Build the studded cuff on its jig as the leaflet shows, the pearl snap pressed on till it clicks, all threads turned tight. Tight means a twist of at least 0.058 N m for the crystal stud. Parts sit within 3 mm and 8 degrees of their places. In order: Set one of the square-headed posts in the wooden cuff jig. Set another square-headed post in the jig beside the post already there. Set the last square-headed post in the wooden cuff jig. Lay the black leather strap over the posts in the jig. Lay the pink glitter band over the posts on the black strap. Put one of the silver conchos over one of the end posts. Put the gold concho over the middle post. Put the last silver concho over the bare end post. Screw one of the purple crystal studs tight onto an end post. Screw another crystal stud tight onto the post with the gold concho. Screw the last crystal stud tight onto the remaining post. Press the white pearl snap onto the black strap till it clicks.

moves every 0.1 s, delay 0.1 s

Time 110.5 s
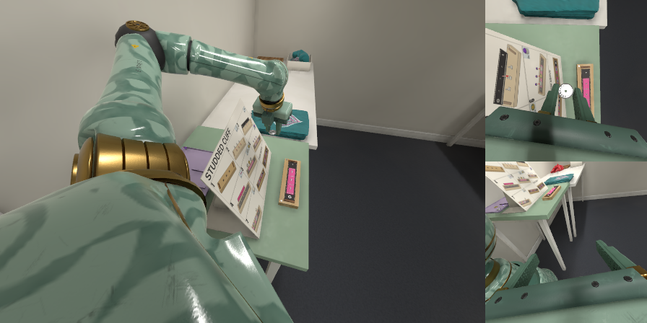C544 R571624208498543590600496504110e520583111 L531592378519594529586498449028e449520354 E560545

L538550482500505497500
L536551487500507497500
L532552492501509498500e551514502
L527550496502510499500e548515499
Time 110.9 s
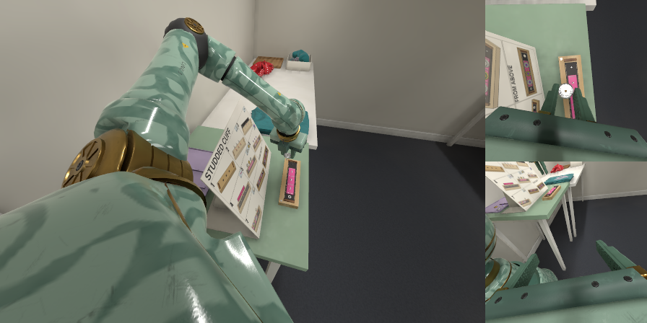C544 R571624208498543590600496504110e520583111 L547614371523593528582497442028e472519356 E560545

L517541498502510500500
L509530499502508500500
L503515500501505500500
L500505500
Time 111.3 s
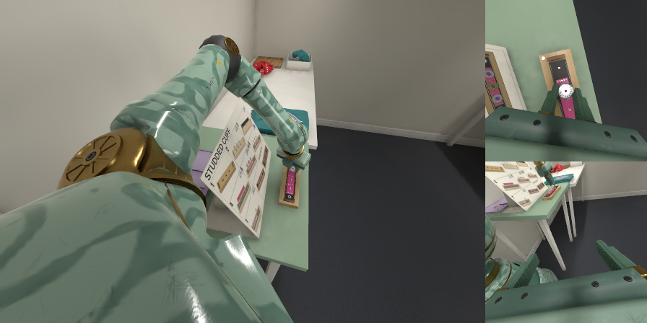C544 R571624208498543590600496504110e520583111 L553630370526593528574500432028e488526355 E560545

hold
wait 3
L499500501
hold
hold
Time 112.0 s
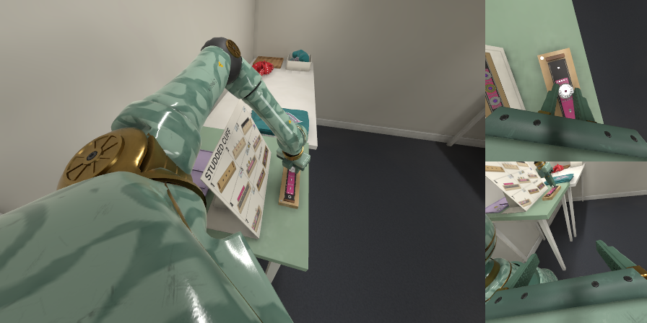C544 R571624208498543590600496504110e520583111 L553630371526593527573500431028e489527355 E560545

hold
L499500500
L498501501501500500500
L498502502
L499503501
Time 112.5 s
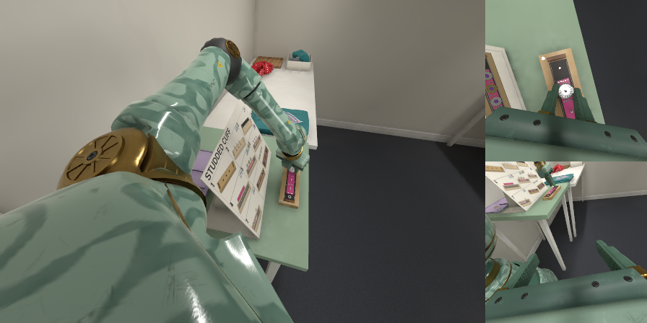C544 R571624208498543590600496504110e520583111 L553631371526592528573500431028e489527355 E560545

L500504500
L500504499
L500506500
L500499500
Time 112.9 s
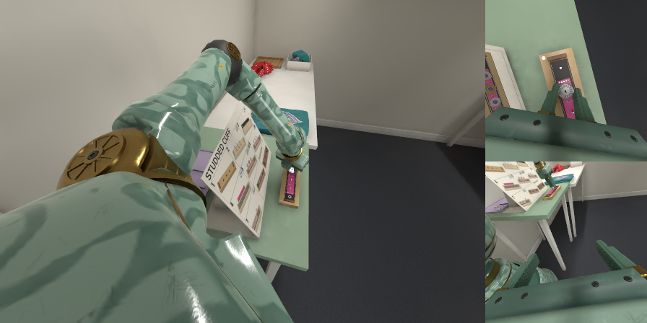C544 R571624208498543590600496504110e520583111 L553632371526592528573500431028e489528355 E560545

hold
hold
L500500500
hold
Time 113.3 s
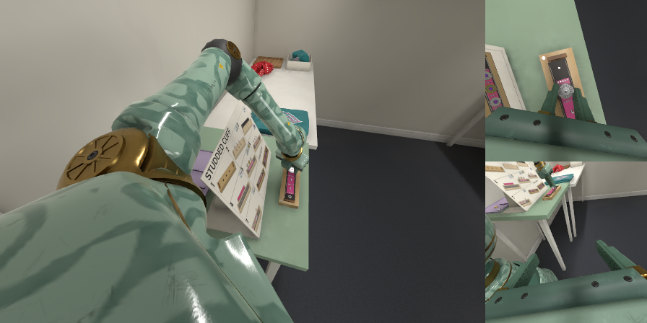C544 R571624208498543590600496504110e520583111 L553631371526592528573500432028e489527355 E560545

hold
L500498499
L500497499
hold
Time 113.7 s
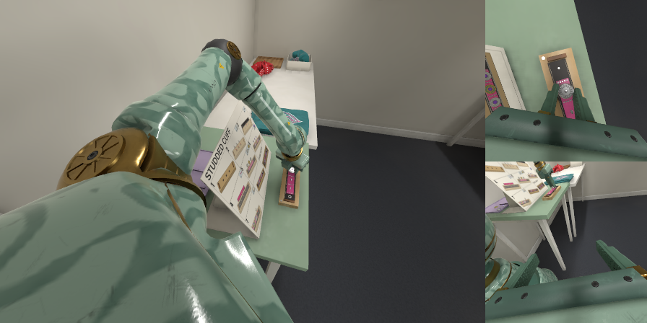C544 R571624208498543590600496504110e520583111 L553631371526592528573500431028e489527355 E560545

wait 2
L499500500
L500502500500499500500
L500504500
L500504500
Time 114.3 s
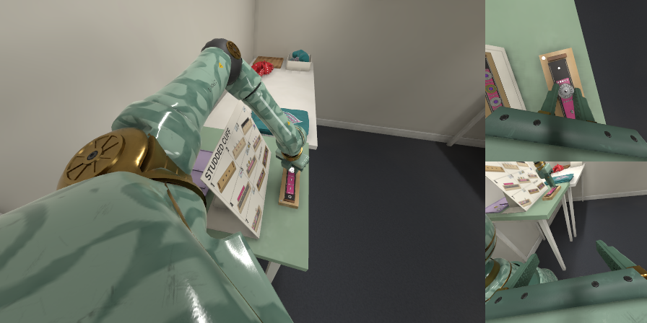C544 R571624208498543590600496504110e520583111 L553631371526592528573500432028e490527355 E560545

L500503500
L500504500
L500504500
L500504500e504500499
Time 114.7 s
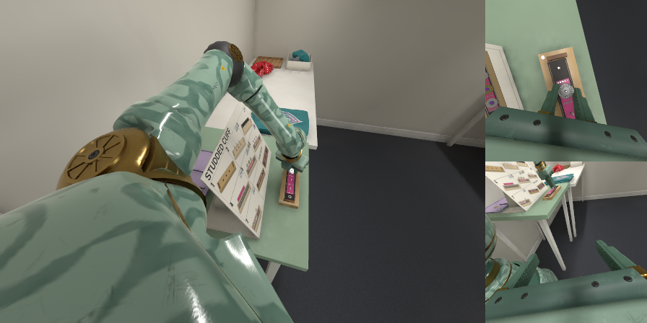C544 R571624208498543590600496504110e520583111 L553633371526592528573500432028e490529355 E560545

L499503499e506497498
L499503500500500500500
hold
hold
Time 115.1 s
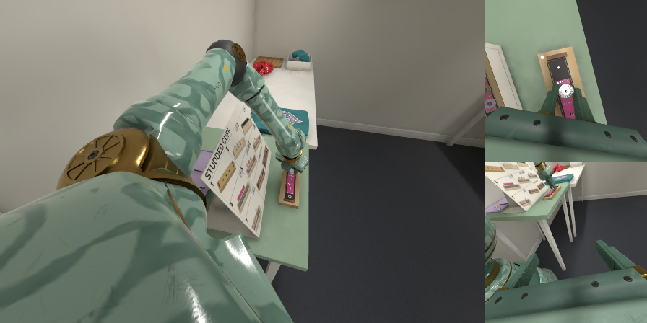C544 R571624208498543590600496504110e520583111 L553633371527592529573500432028e492528355 E560545

L500500500500500500500
hold
hold
hold
L500500500500500500510
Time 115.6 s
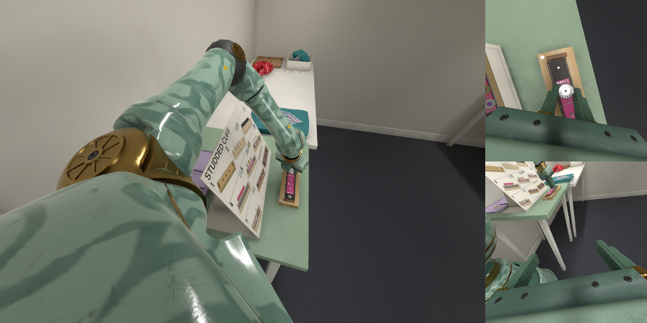C544 R571624208498543590600496504110e520583111 L553633371527592529573500432028e492528354 E560545

L500500500500500500507
hold
hold
L499497500
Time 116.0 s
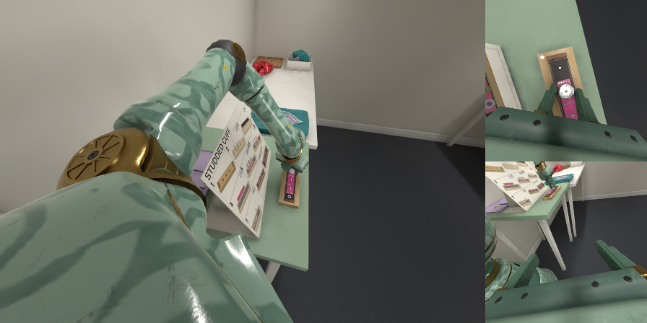C544 R571624208498543590600496504110e520583111 L553633371527592529573500432035e492528354 E560545

L499490500
L498480500500500501500
L494471500500499502500
L489463502500498502500
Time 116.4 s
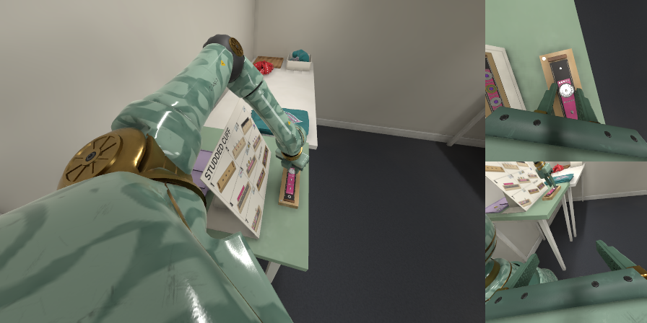C544 R571624208498543590600496504110e520583110 L553629371526592528573500432035e490524354 E560545

L482455505500498503500e472472498
L474450508500497504503e463472497
L469449511500497505500e458474495
L467453514500497505500e459481494
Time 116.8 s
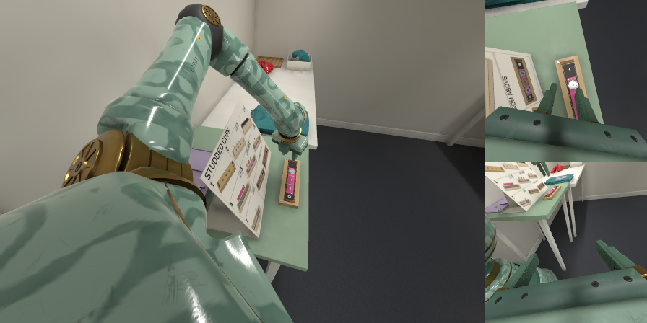C544 R571624208498542591600497504110e520583111 L545610373522593530576503435035e478513354 E560545

L467461515501497505500e462488494
L470469514501497505500
L476478513500497504500
L481483511500498503500
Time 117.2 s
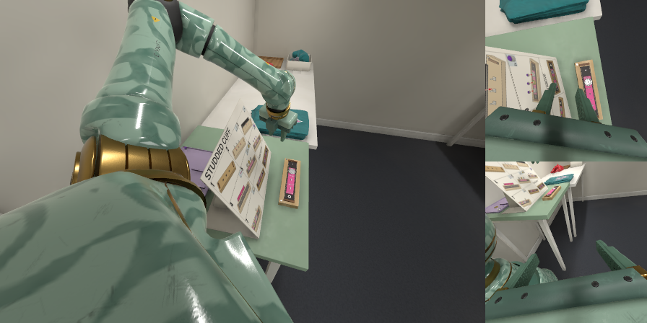C544 R571624208498542591600496504110e520583111 L532593379515594531578508438038e461507352 E560545

L483486510500498503500
L486489509
hold
L498499501
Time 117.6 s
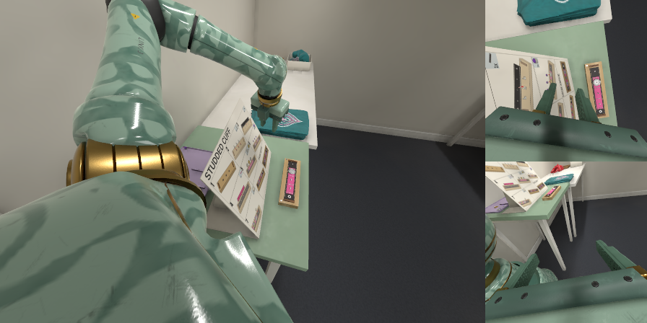C544 R571624208498543590600496504110e520583111 L525587384512594531579510440038e454506350 E560545

hold
hold
hold
hold
L500497503501500500500
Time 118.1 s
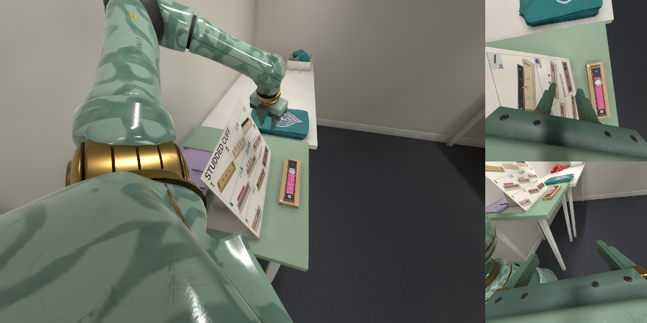C544 R571624208498543590600496504110e520583111 L524587384511594531579510440038e454506350 E560545

L501490513503501499500e494505501
L502480528506503497500e487515503
L498470543509503495500e480524504
L488462556511501495500e477532504
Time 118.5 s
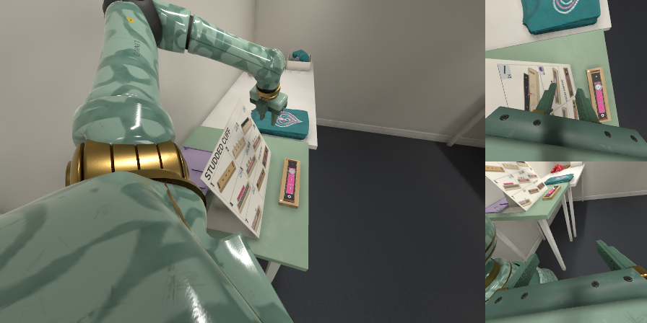C544 R571624208498543590600496504110e520583111 L525583390514593535578511439038e451509351 E560545

L472459565512499496500e476538503
L451464568511496497500e476547502
L430476566507493499500e477551500
L415498554502490501500e483554497
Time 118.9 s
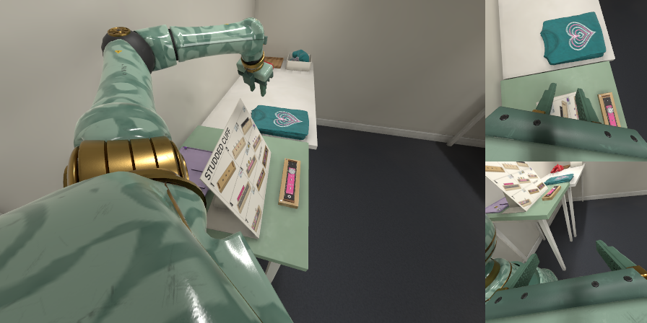C544 R571624208498543590600497504110e520583111 L514566417520585549579515441038e441526352 E560545

L408520540497490502500e487556494
L413538522492491502500e493551493
L423549507488493502500e497544492
L441549497488496502500e500535492
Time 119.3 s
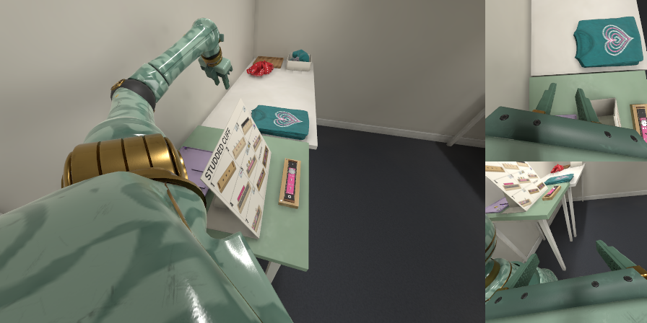C544 R571624208498543590600496504110e520583110 L477573434513588546586513451038e436548350 E560545

L461541492490498502500e501524494
L478525493494498501500e501514497
L491510496
hold
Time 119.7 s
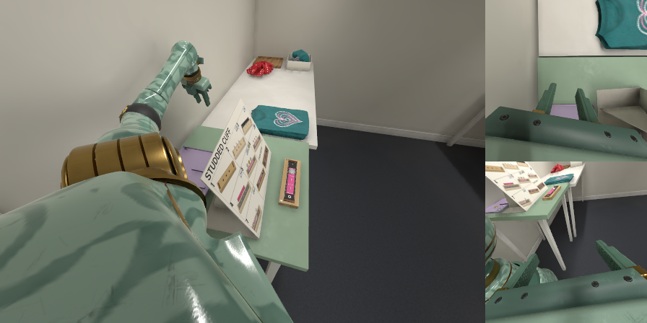C544 R571624208498543590600496504110e520583110 L459590433511594533588507452038e436560347 E560545

L500500500500500501500
hold
L500501499
L497507493500497500500
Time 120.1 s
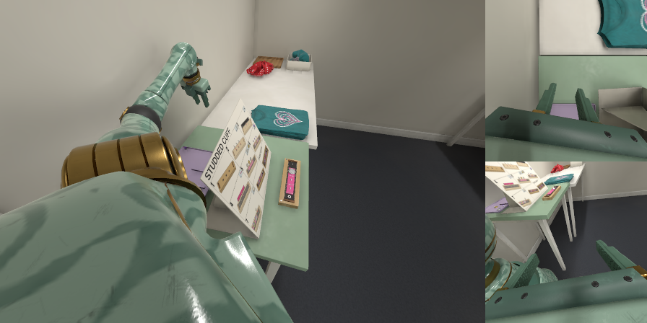C544 R571624208498543590600496504110e520583110 L458591432510594533588507453038e436560347 E560545

L494513487499495500500
L492516485499494499500
L492518484499494499500
L492518484499493500500
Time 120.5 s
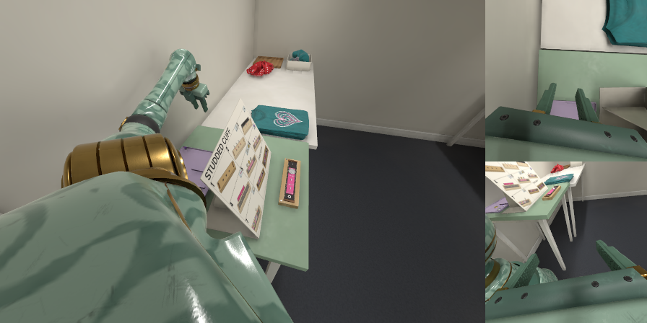C544 R571624208498543590600496504110e520583111 L456595428508594533590507458038e434567344 E560545

L491518483499493500500
L490521476499492499500
L488524468499490499500
L485528458499487499500
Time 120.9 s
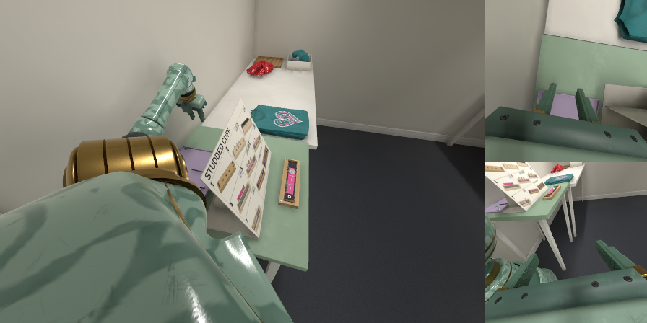C544 R571624208498543590600496504110e520583110 L452604420506594533595505468038e430576336 E560545

L483531450499485499500
L484530444498484499500
L485527441498484498500e490528446
L486523440499484498500e494524443
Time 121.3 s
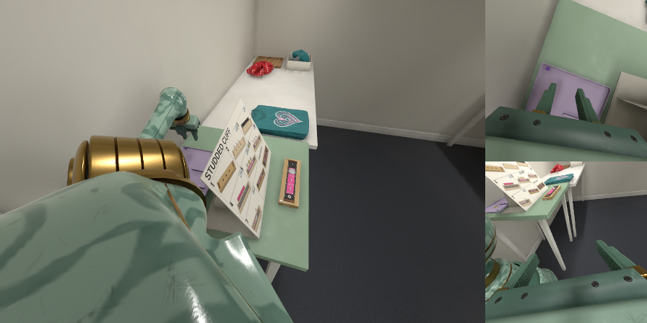C544 R571624208498543590600496504110e520583110 L445616399500595532599504489038e424590317 E560545

L487520438499484499500e495519440
L488517436499485499500e498514438
L490515437499485499500e502511437
L492515444500486499500e507508442
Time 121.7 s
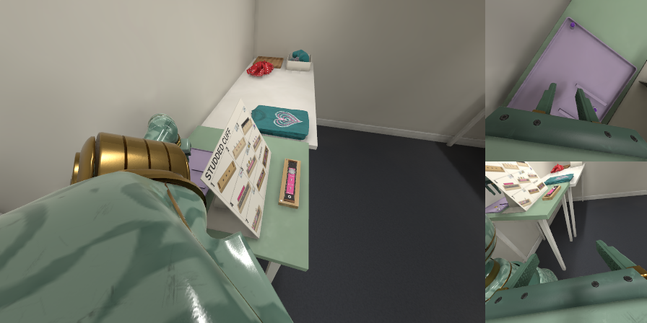C544 R571624208498543590600496504110e520583111 L439625373495595532599501513038e421599291 E560545

L494515453500488499500e511506449
L497518470499492499500e512505465
L499519487499496499500e511504482
L500513496
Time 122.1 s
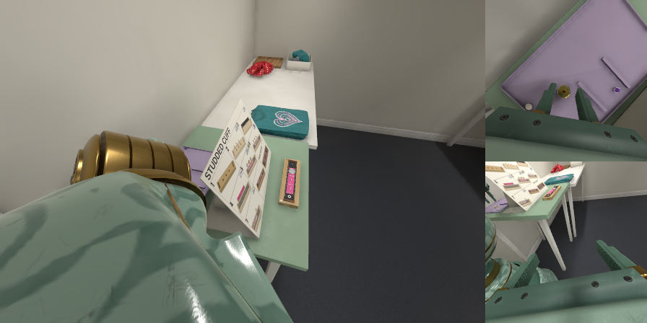C544 R571624208498543590600496504110e520583111 L436631353490595531595500530038e425602269 E560545

L500505499
hold
hold
hold
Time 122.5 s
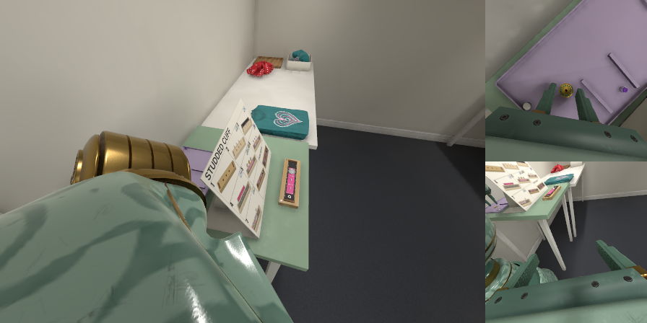C544 R571624208498543590600496504110e520583111 L436635352490595530595500531038e427602267 E560545

L500502501
L501503501
L501504501
L501504501500500501500
L501504501
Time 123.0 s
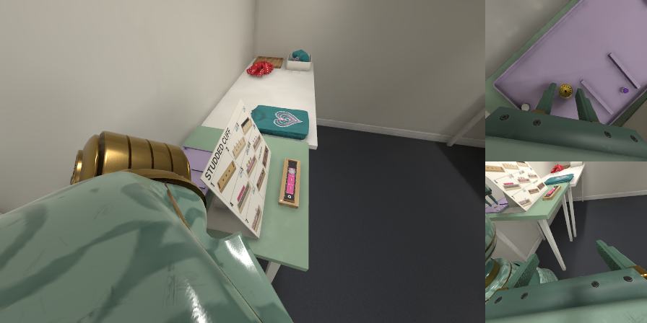C544 R571624208498543590600496504110e520583111 L436636352490595530595500531038e427603267 E560545

L500504500
L499505500
L499505500
L500504500
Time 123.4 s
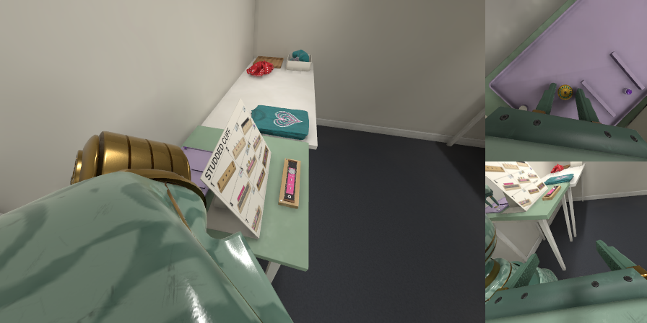C544 R571624208498543590600496504110e520583111 L436638352490595530595501531038e428603267 E560545

L500504500
L500504500
L500500500
hold
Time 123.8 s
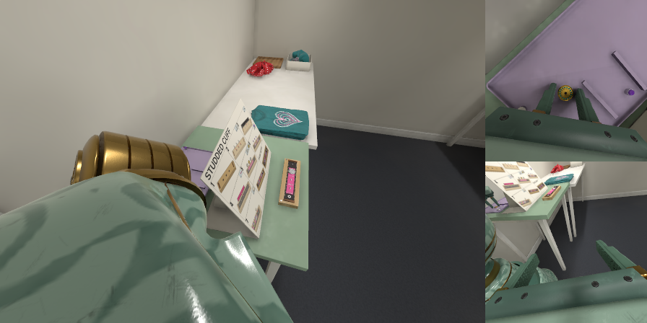C544 R571624208498542591600496504110e520583111 L436639353490595531595500531038e428603267 E560545

hold
hold
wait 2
L500500500500500500488
hold
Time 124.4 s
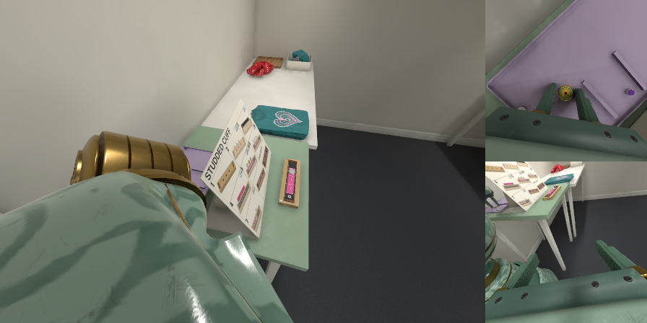C544 R571624208498543590600496504110e520583111 L436639352490595530595501531038e428603267 E560545

hold
L500500500500500500496
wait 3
L500501500
hold
hold
L500500500
hold
hold
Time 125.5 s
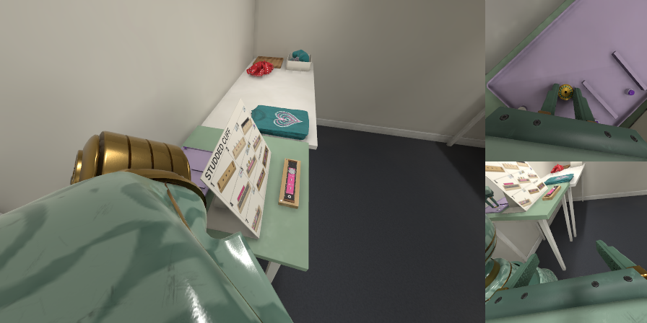C544 R571624208498543590600496504110e520583111 L436639352489595530595501531028e428603266 E560545

L500490500
L502481503500501500500
L506480516499504500500
L511483531499507500500e493500541
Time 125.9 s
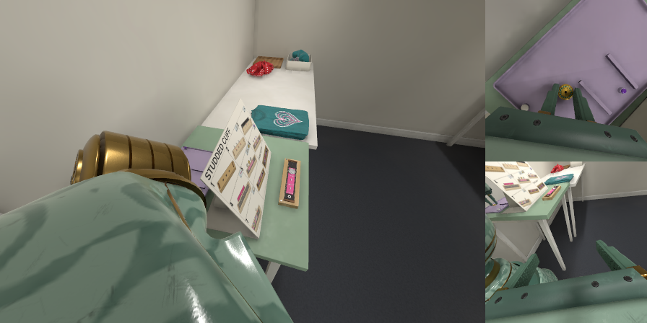C544 R571624208498543590600496504110e520583111 L437634354490595531596501530028e426602268 E560545

L516486545499509500500e496500554
L521487553499511501500e499496562
L523486557499512501500e504492564
L524486559500512501500e509488563
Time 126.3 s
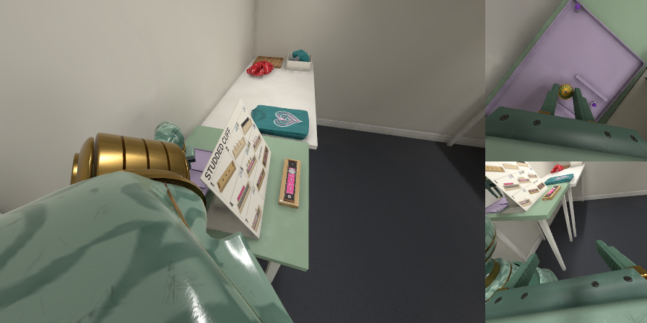C544 R571624208498543590600496504110e520583110 L445628374493595530599502515028e424601290 E560545

L525485559500512500500e512485559
L526482558501512500500e514481557
L526480556501513501500e516477554
L527477555501514501500e519472551
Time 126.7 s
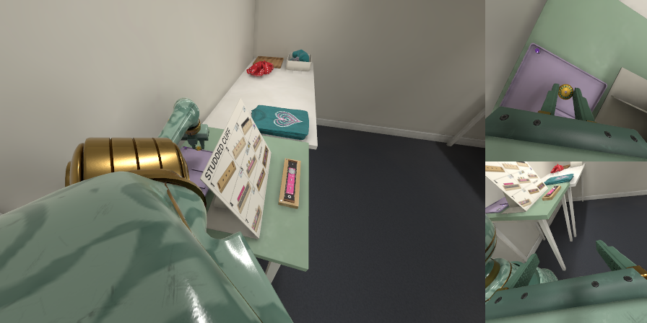C544 R571624208498543590600496504110e520583110 L456621399498596529600503497028e429594317 E560545

L528473553501514501500e521467548
L528469549501514501500e522464545
L527466545502515500500
L526464540502515500500
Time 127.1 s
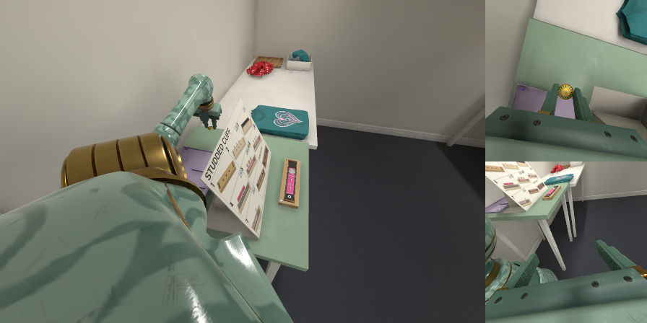C544 R571624208498543590600496504110e520583110 L468609421502596529597505476028e439580339 E560545

L522467532502512500500
L516473523502509500500
L513477516501508500500
L512479511501507500500
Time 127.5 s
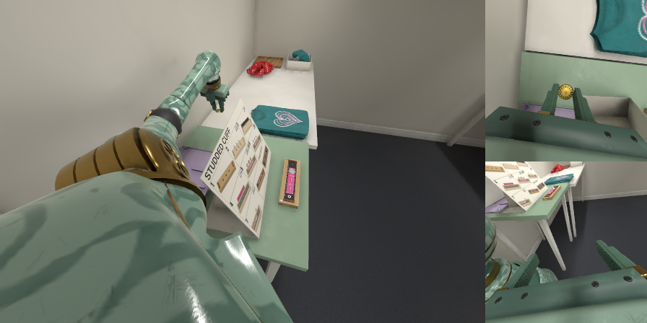C544 R571624208498543590600496504110e520583110 L476596433506595530592507461028e448564351 E560545

L511479509501507500500
L510479509501507500500
L509480509501506501500
L509483508501505501500
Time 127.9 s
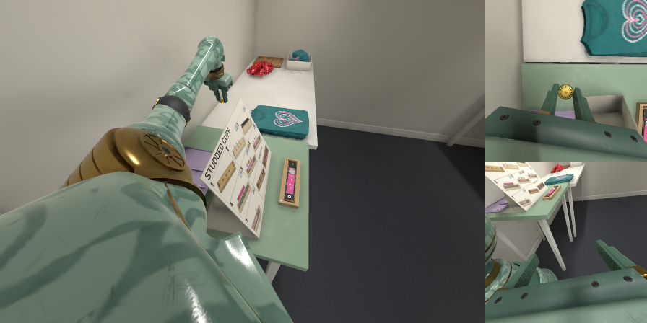C544 R571624208498543590600496504110e520583110 L481587437509595530587507452028e454557355 E560545

L506489506
hold
L500499500
hold
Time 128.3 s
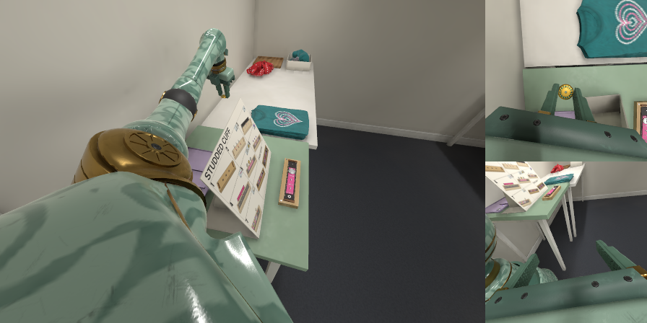C544 R571624208498543590600496504110e520583110 L483584439509595530586508449028e459553356 E560545

hold
L501499500
L504498500
L508497500
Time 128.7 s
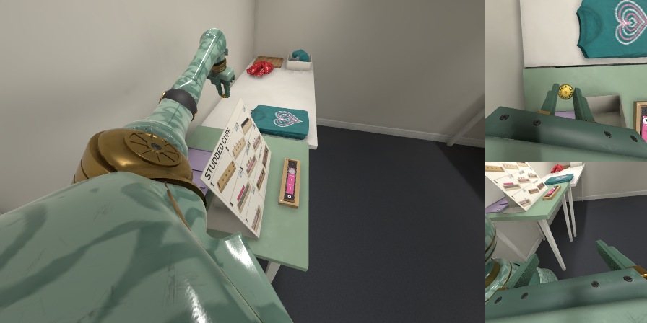C544 R571624208498543590600496504110e520583110 L483583439509595530586508449028e459553356 E560545

L512495500
L517493500e511492504
L524491500500499499500e514491503
L533489499e519490503
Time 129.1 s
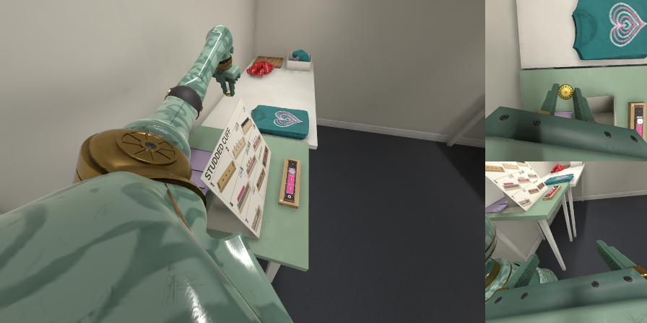C544 R571624208498543590600496504110e520583110 L489581439509595530586508449028e463552357 E560545

L544489495500500499500e524489504
L555489490e526490502
L563492483500501499500e524492501
L567498476499503498500e520495499
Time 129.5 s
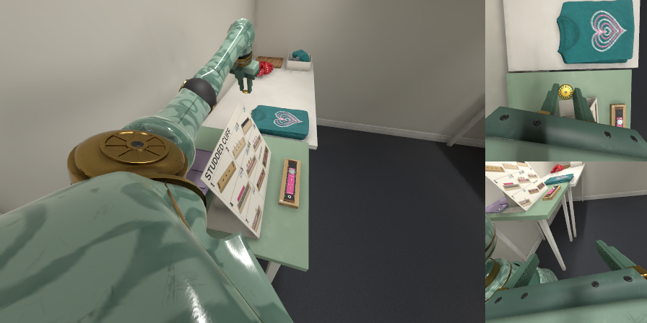C544 R571624208498543590600496504110e520583111 L510577436510595530586507450028e473548358 E560545

L567506468499504498500e514498499
L563514461499505498500e506501499
L556521456499505498500e500502500
L548528452498505498500e497502500
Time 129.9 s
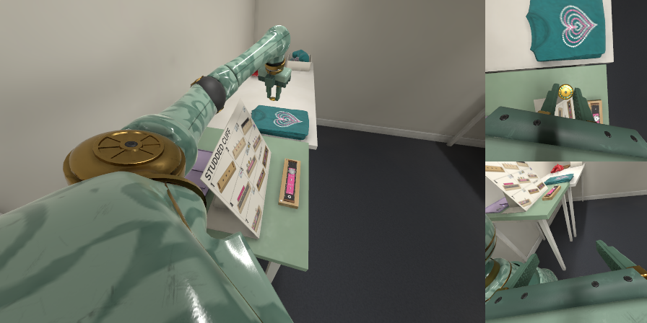C544 R571624208498543590600497504110e520583111 L538580421513595529583506445028e479547357 E560545

L540533448498505498500e494500501
L531537446498504498500e492499501
L521540445498503498500e490499501
L513540446e491498501
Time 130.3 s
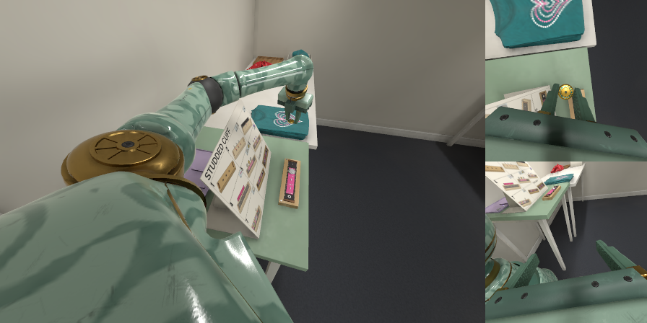C544 R571624208498543590600497504110e520583111 L553595399516595528580504440028e477547358 E560545

L504541448498502499500e492497501
L498538452e493496501
L493534457499500499500e492499500
L490529463e493499500
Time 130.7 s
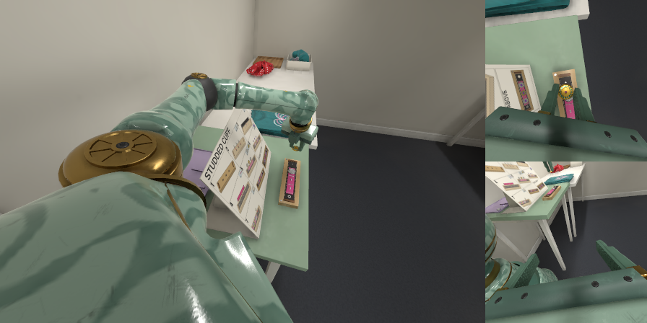C544 R571624208498543590600497504110e520583110 L554612378518595527579502439028e474545358 E560545

L489524469499499499500e496498500
L489519475e496499500
L491513482e498500500
L493508489499500500500e500500500
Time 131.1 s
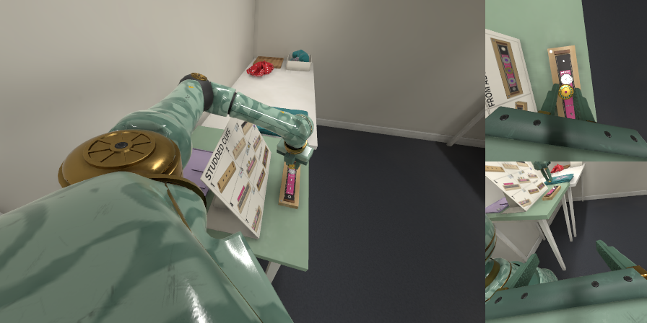C544 R571624208498543590600497504110e520583111 L550622366519595526580501440028e472545358 E560545

L497504495e501500500
hold
hold
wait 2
L504504495500505500500
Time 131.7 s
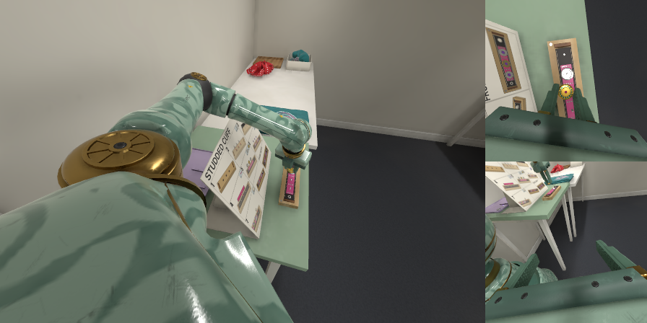C544 R571624208498543590600496504110e520583111 L549623364519595526580501440028e471545358 E560545

L508510491500510500500
L505514493501510499500
L501515496501508499500
L499509499
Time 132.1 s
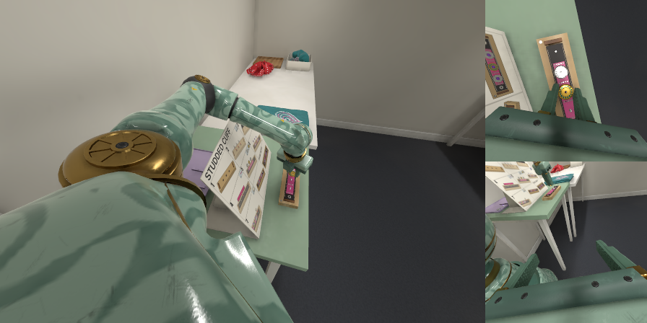C544 R571624208498543590600497504110e520583111 L551627361521595524573501432028e473547358 E560545

hold
hold
hold
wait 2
L500500497
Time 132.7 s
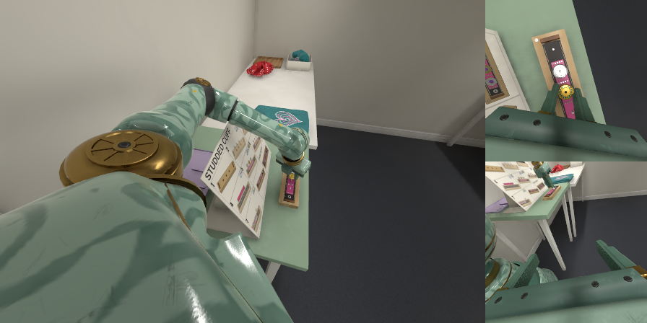C544 R571624208498543590600496504110e520583111 L551630361523595524571501429028e473548358 E560545

L499500495
L499501497
L500503499499501501500
L500505500
